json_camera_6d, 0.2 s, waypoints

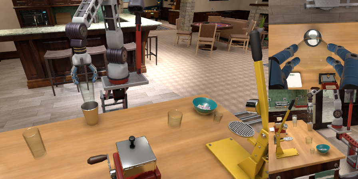R -263 -52 907, 2 88 47, 96 -15 24, 68, tips 19 -43 146, 18 41 146, -18 41 146, -18 -43 146. Base. Camera 673, -2 -88 -48
{"arm": {"position": [-0.263, -0.052, 0.907], "rotation": [-0.282, -0.450, 0.848, 0.959, -0.152, 0.238], "gripper": 0.068, "thumb": [0.019, -0.043, 0.146], "index": [0.018, 0.041, 0.146], "middle": [-0.018, 0.041, 0.146], "ring": [-0.018, -0.043, 0.146]}, "base": [0.000, 0.000, 0.000]}

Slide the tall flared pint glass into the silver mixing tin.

{"arm": {"position": [-0.261, -0.034, 0.917], "rotation": [-0.282, -0.452, 0.846, 0.959, -0.142, 0.244], "gripper": 0.054, "thumb": [0.018, -0.029, 0.145], "index": [0.018, 0.020, 0.143], "middle": [-0.018, 0.020, 0.143], "ring": [-0.018, -0.021, 0.143]}, "base": [0.000, 0.000, 0.000]}
